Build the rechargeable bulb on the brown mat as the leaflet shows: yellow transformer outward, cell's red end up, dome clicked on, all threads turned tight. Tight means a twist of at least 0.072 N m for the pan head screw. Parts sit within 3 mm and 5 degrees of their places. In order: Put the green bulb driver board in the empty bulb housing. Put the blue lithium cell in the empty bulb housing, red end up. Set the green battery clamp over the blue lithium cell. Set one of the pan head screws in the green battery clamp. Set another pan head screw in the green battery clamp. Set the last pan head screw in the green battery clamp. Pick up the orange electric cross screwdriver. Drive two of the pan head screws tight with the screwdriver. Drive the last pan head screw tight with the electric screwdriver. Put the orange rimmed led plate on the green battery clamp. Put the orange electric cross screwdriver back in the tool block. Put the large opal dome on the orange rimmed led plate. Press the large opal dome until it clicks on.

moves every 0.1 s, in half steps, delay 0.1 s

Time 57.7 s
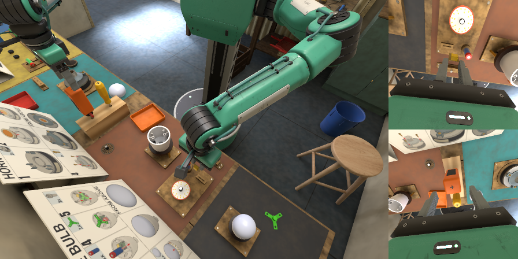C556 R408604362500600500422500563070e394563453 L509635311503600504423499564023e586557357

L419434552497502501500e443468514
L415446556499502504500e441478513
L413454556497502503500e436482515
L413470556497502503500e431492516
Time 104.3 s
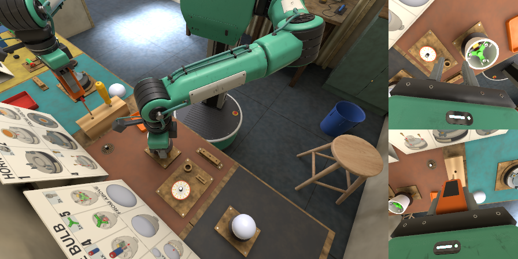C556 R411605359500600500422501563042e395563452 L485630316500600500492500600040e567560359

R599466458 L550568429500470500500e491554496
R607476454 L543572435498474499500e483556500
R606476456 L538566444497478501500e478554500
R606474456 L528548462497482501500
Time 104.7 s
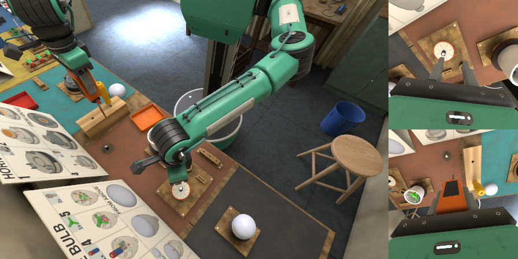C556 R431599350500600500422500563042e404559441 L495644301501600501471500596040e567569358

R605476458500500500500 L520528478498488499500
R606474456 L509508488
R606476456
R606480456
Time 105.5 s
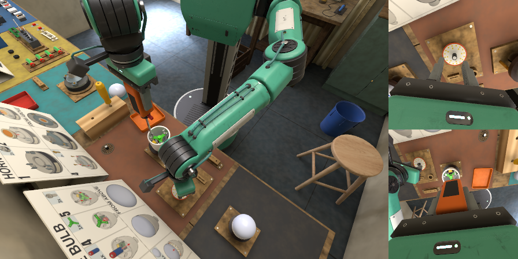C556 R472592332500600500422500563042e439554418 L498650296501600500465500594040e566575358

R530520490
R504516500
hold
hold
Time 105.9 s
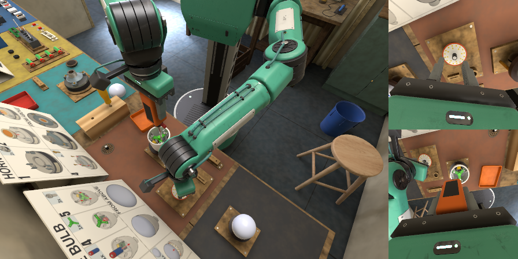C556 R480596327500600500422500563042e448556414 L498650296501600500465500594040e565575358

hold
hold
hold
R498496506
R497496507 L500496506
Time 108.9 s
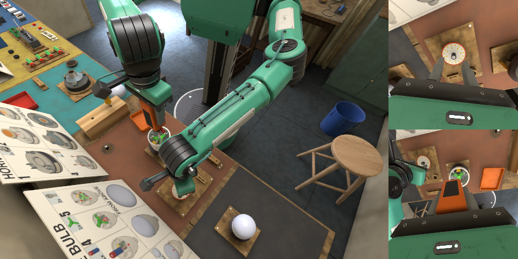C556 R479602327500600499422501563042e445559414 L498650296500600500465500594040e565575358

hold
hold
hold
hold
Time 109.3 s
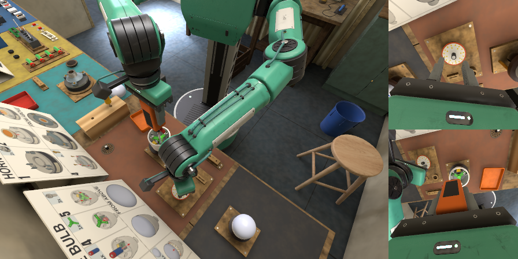C556 R479602327500600499422501563042e445559414 L498650296500600500465500594040e565575358

hold
hold
hold
hold
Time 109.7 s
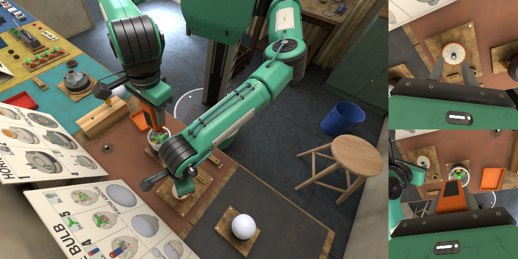C556 R479602327500600499422501563042e445559414 L498650296500600500465500594040e565575358

hold
hold
hold
hold
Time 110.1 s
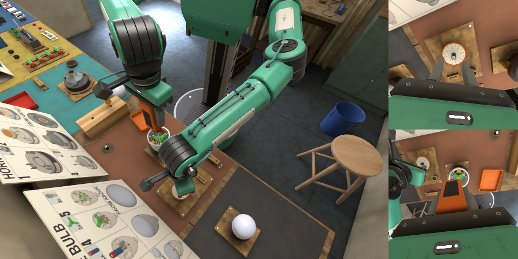C556 R479602327498600499421499561042e446559414 L498650296501600500465500594040e566575358

R502510505502504494500
hold
hold
hold
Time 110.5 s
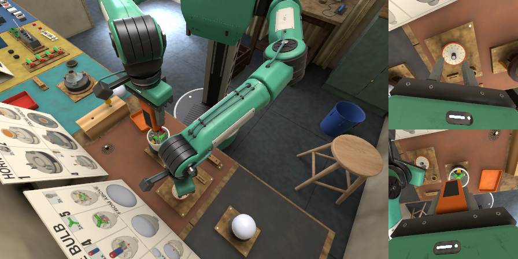C556 R479602327498600499421499561042e446559414 L498650296501600500465500594040e566575358

hold
R503508503502500494500 L499508504
R503504503502494494500 L497518503
R503500503501486496500 L497528503
R502494505501482496500 L499530502
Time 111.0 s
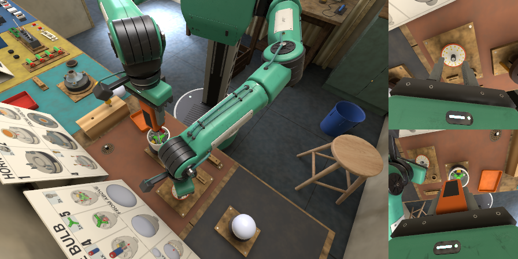C556 R479602327499600499419500558042e446559414 L497652296501600500465500594040e565576358

R502486505501486498500 L500520504
R500476506 L500506504499500502500
R496468511
R487470516500504500500
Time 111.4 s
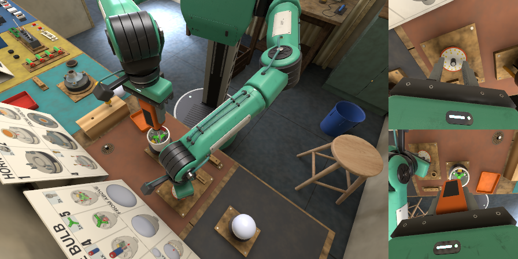C556 R479600327500600500414500552042e446558414 L497656296500600500465500594040e565579358

R473478526500512500500 L500496504500500500500
R459488533500520500500
R464492531500518500500
R476494523500512500500
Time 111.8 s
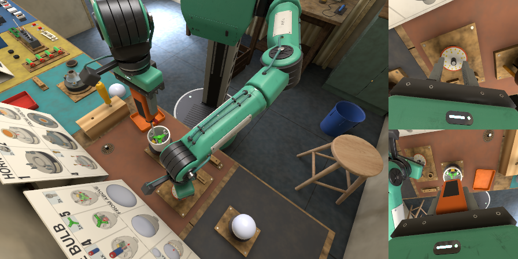C556 R473596332500600500420500560042e439556417 L497656296500600500465500594040e565579358

R492494514
R498496506
hold
hold
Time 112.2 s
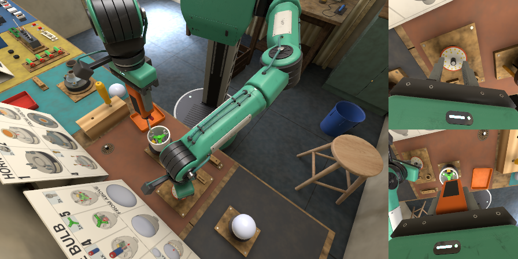C556 R471596334500600500422500563042e435556419 L497656296500600500465500594040e565579358

hold
hold
R501508509
R502518512
R501524509
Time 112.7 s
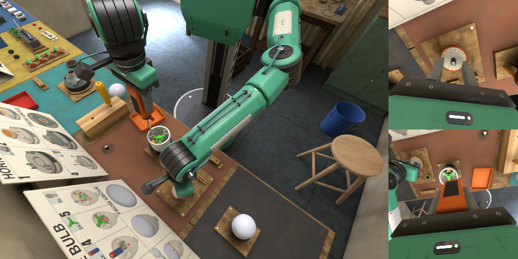C556 R471598335500600500422500562042e435556420 L497656296500600500465500594040e565579358

R499522504501500498500
R499522504
R499518504
hold
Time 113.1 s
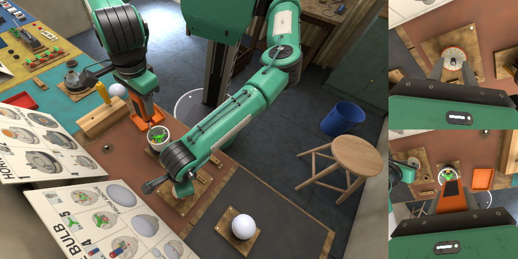C556 R471601335500600500422500562042e433559420 L497656296500600500465500594040e565579358

R502516501
hold
R502516501
hold
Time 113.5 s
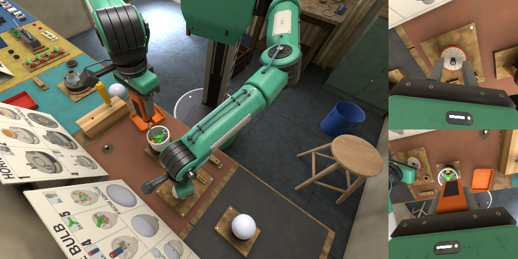C556 R471602335500600500422500563042e433559420 L497656297500600500465500594040e564579358

hold
hold
hold
hold
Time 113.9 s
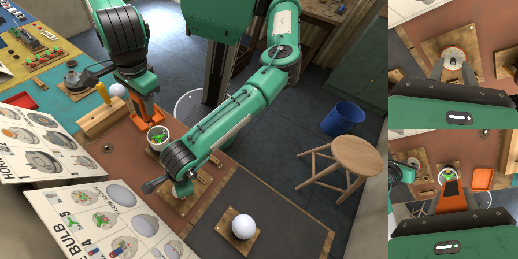C556 R471602335500600500422500563042e433559420 L497656297500600500465500594040e564579358

hold
hold
hold
hold
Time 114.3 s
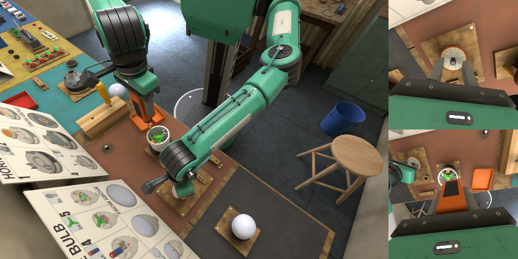C556 R471602335500600500422500562042e433559420 L497656296500600500465500594040e564579358

hold
hold
hold
hold
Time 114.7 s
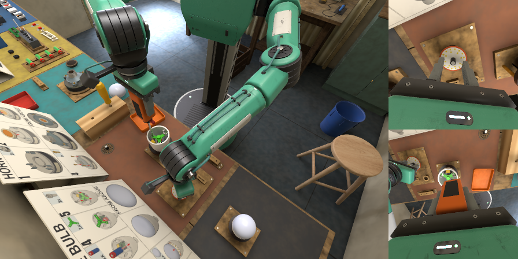C556 R471602335500600500422500562042e433559420 L497656296500600500465500594040e565579358

hold
hold
hold
hold
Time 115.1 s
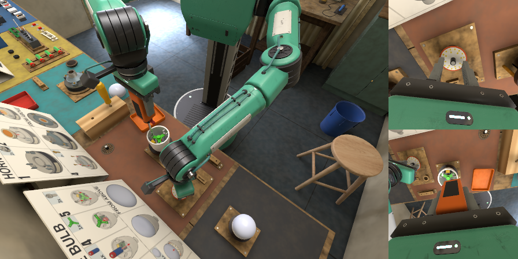C556 R471602335500600500422500562042e433559420 L497656296500600500465500594040e565579358

hold
hold
hold
hold
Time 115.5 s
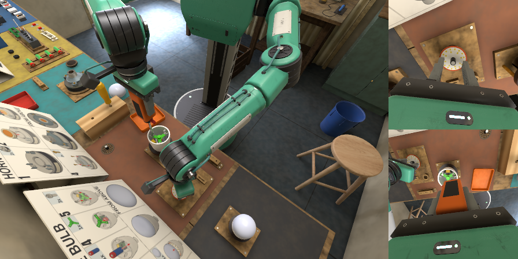C556 R471602335501600501421500561042e433559420 L497656297500600500465500594040e565579358

hold
hold
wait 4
R499508502500500500500
R499506502500494500500
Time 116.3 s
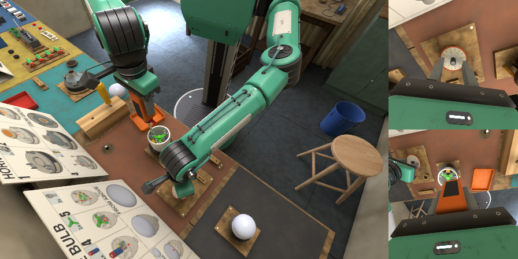C556 R471602335501600501421500561042e433560420 L497656296500600500465500594040e565579358

R499500502500488500500
R501494503498482499500
R501486503498484499500
R500478504
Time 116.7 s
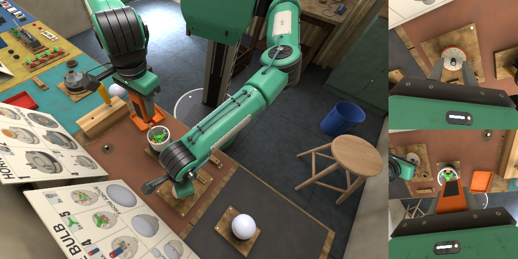C556 R471602335501600500416500554042e433559420 L497656296500600500465500594040e565579358

R505470504500500500500 L500496504
R513470501500506500500
R518478499500514500500
R522488498500518500500
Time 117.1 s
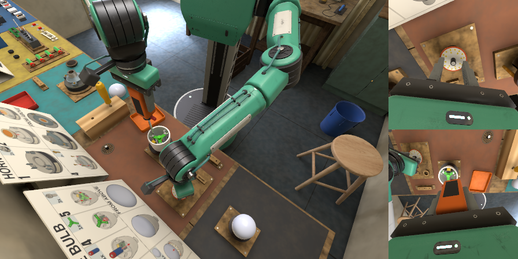C556 R472598335501600500415501552042e434557419 L497656296500600500465500594040e565579358

R518492499500516500500
R513494499499512502500
hold
hold
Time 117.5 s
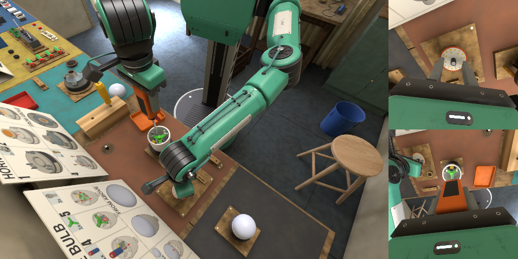C556 R476596333500600500422500562042e438556418 L497656296500600500465500594040e565579358

hold
R509500510
R517506516
R526510521
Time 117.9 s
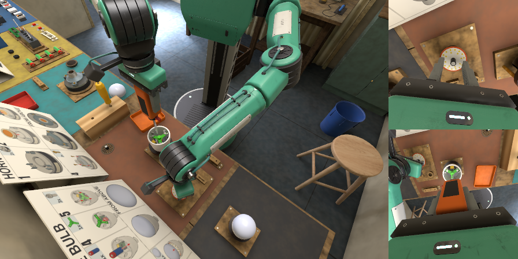C556 R477597334500600500422500563042e438556418 L497656296500600500465500594040e565579358

R525512523501500498500
R519516518
R507520509
R500520504
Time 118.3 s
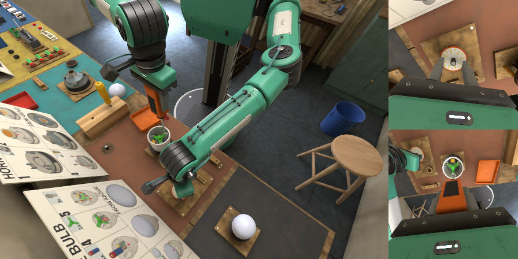C556 R482600337501600500422500563042e436558418 L497656296500600500465500594040e565579358

R499518502
R499518502
hold
hold
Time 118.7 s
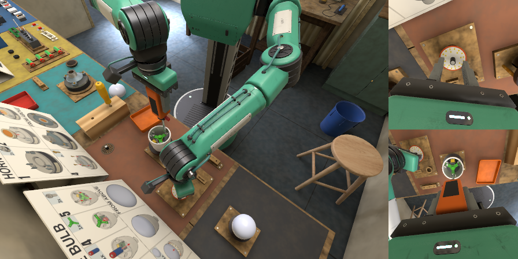C556 R482601338501600500422501563042e436559418 L497656297500600500465500594040e564579358

hold
hold
hold
hold
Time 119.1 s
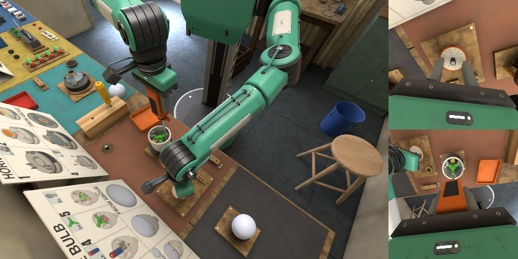C556 R482601338501600500422501563042e436559418 L497656297500600500465500594040e564579358

hold
hold
hold
hold
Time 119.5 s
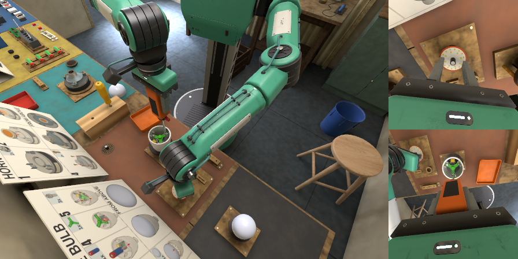C556 R482602337501600500422501563042e436559418 L497656297500600500465500594040e564579358

hold
hold
hold
hold
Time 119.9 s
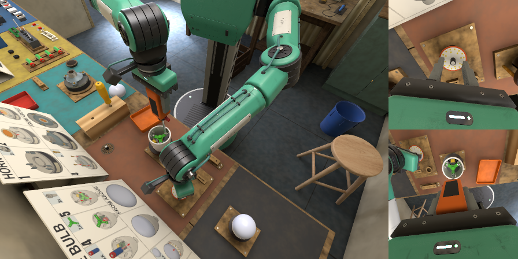C556 R482602337501600500422501563042e436559418 L497656296500600500465500594040e564579358

hold
hold
hold
hold
